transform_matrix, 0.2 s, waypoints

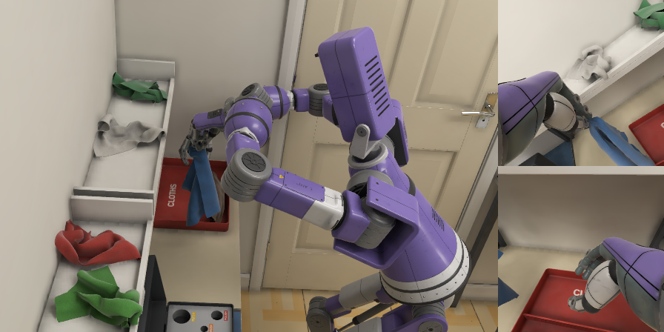R 603 -236 168, -4 55 -84, 99 10 2, 37, tips 15 21 124, 24 73 125, 6 73 126, -10 40 66. L 547 -48 372, 20 3 -98, -97 -16 -20, 0, tips 15 -41 125, 25 -49 125, 7 -46 125, -10 -43 56. Base. Camera 242 1267 1305, 10 -80 -59, -98 -19 9
right matrix: -0.093 0.995 -0.041 0.603 0.832 0.100 0.546 -0.236 0.547 0.017 -0.837 0.168; gripper: 0.037; thumb: 0.015 0.021 0.124; index: 0.024 0.073 0.125; middle: 0.006 0.073 0.126; ring: -0.010 0.040 0.066
left matrix: 0.166 -0.966 0.200 0.547 -0.986 -0.163 0.033 -0.048 0.001 -0.203 -0.979 0.372; gripper: 0.000; thumb: 0.015 -0.041 0.125; index: 0.025 -0.049 0.125; middle: 0.007 -0.046 0.125; ring: -0.010 -0.043 0.056
base: 0.000 0.000 0.000

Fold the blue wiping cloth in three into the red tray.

right matrix: -0.106 0.991 -0.081 0.595 0.750 0.133 0.648 -0.218 0.653 0.008 -0.757 0.172; gripper: 0.038; thumb: 0.015 0.020 0.125; index: 0.024 0.073 0.126; ring: -0.010 0.040 0.067
left matrix: 0.182 -0.962 0.202 0.541 -0.983 -0.178 0.040 -0.025 -0.002 -0.206 -0.979 0.377; thumb: 0.017 -0.061 0.117; index: 0.021 -0.040 0.122; middle: 0.005 -0.039 0.121
